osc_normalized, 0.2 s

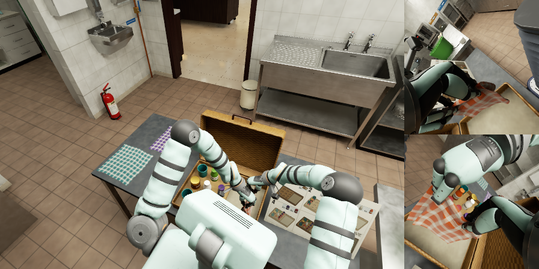R 440 1 1062, 0 0 -100, -1 100 0, 0, tips 15 31 105, 19 42 106, 6 39 105. L 360 1 1063, 0 0 -100, -1 100 0, 0, tips 12 -29 105, 18 -41 105, 4 -41 106. Base. Camera -110 -69 1944, 62 36 -70, 46 -89 -5

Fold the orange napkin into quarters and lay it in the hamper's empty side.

[0.000, 0.007, 0.000, 0.000, 0.000, 0.000, 1.00, 0.000, 0.000, 0.000, 0.000, 0.000, 0.000, 0.000, 0.000, 0.000, 0.000, 0.006, 0.000, 0.000, 0.000, 0.000, 0.99, 0.000, 0.000, 0.000, 0.000, 0.000, 0.000, 0.000, 0.000, 0.000, 0.000, -0.003, 0.000]
